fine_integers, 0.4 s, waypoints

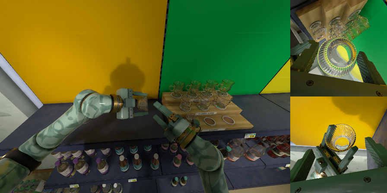R 375 -71 209, 77 62 15, 25 -7 -97, 95. L 424 -23 214, 41 -81 -42, 72 1 70, 72. Base. Camera 99 -6 499, 80 -5 -60, -6 -100 0
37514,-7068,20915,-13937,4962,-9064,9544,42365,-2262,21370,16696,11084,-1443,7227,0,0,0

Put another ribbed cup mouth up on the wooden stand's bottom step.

42943,-2557,21596,-13850,5021,-8935,9544,42385,-2217,21401,16694,11095,-1449,6466,-6,17,0
